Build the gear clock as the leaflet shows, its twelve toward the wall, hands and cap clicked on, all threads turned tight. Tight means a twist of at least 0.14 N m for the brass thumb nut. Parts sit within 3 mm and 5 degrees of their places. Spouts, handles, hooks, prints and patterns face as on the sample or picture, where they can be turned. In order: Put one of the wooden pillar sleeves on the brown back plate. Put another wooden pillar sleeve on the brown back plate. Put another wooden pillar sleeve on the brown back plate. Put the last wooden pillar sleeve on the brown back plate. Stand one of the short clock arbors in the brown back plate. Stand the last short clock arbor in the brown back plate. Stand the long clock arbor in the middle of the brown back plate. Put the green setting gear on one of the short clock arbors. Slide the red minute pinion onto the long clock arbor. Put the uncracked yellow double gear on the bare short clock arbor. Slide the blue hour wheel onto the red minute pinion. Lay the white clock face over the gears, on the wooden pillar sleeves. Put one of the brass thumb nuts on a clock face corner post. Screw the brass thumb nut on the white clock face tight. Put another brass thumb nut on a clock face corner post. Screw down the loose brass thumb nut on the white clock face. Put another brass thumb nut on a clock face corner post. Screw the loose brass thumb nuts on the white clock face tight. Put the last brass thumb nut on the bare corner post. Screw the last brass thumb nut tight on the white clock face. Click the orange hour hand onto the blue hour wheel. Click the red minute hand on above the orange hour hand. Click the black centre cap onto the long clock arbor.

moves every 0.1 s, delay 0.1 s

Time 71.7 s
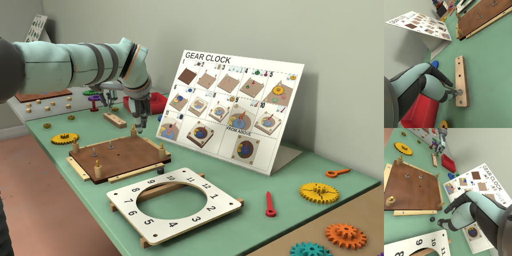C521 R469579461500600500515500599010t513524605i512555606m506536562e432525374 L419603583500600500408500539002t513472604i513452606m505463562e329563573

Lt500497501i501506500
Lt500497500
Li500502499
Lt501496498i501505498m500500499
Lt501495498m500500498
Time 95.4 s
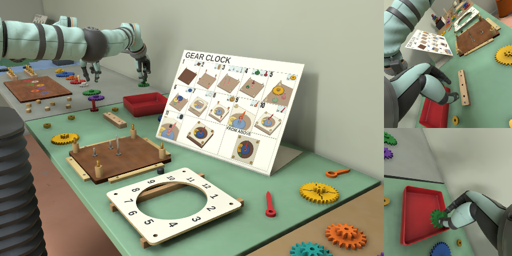C521 R451583598500600500536500593004t514527605i513549606m506538554e433537501 L405577581501600500412501547015t513480604i513442605m505464562e320556620

R490503460500499501500 L494503502
R488504452
R487505450
R486506450 L499499499501500500500
R486505450499499501500
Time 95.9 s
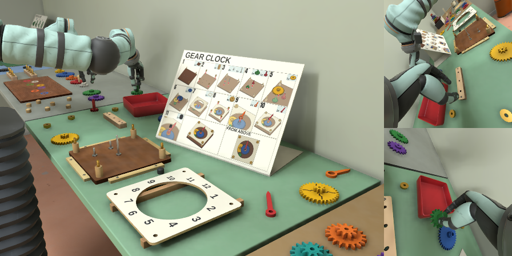C521 R447585577500600501536499593004t514527605i513549606m506538554e443540481 L403579582500600500412500548015t513480604i513442605m505464562e318557620

R487505450
R487506450t499508498
R487506450499499500500
R486505450
R486505451500499501500
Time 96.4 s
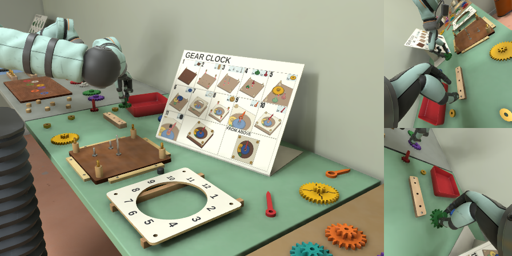C521 R441589550500600500534500594004t513527605i513549606m506538554e448542455 L403579582500600500412500548015t513480604i513442605m505464562e318557620

R487505451 L499498499
R487505451499499501500
R487506451
R487506451499499500500
R487505451
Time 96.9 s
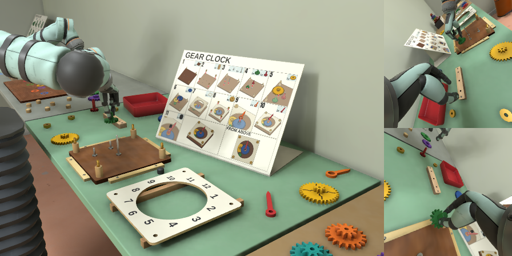C521 R434593520500600500533500594004t512527605i513549606m506538554e442538423 L403579582500600500412500548015t513480604i513442605m505464562e318557620

R487506452t502508498
R488507458500499501500
R490507465
R493508475
R495508484499500500500
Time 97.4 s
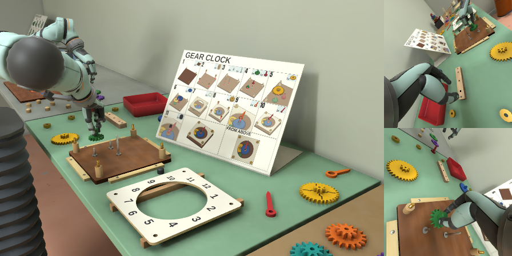C521 R429597497500600501532499595004t513527605i513549606m506538554e431528405 L403579582500600500412500548015t513480604i513442605m505464562e318557620

R497505493
R499501498
hold
hold
hold
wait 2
